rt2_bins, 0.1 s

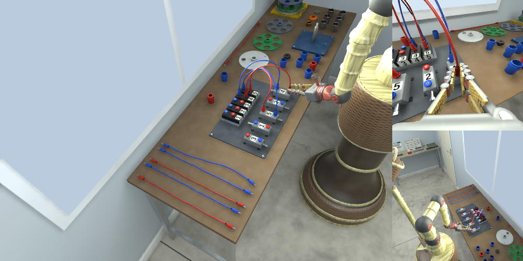R 442 8 928, 71 -50 -50, -57 -82 1, 12. Base. Camera 470 1159 2012, 27 -57 -78, -95 -30 -11

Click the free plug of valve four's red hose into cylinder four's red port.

0 128 128 128 128 128 128 210 128 128 128
